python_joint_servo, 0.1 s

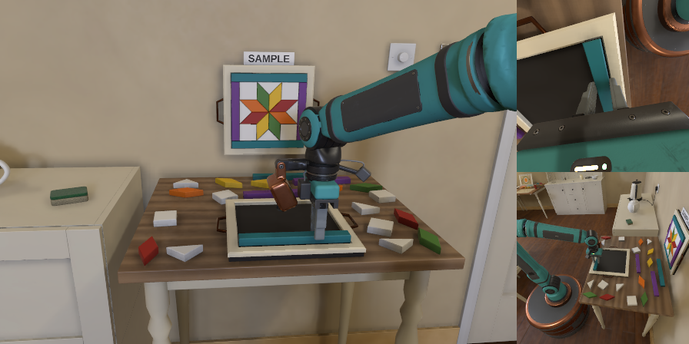R joints 2 -13 124 0 69 -73, 503 -12 49, 0 0 -100, -95 32 0, 24. Base. Camera -121 414 424, 86 -39 -31, -41 -91 1
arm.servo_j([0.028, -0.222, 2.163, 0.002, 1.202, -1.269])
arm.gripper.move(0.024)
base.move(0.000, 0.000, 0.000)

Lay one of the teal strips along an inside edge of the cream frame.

arm.servo_j([0.027, -0.221, 2.174, 0.003, 1.188, -1.269])
arm.gripper.move(0.001)
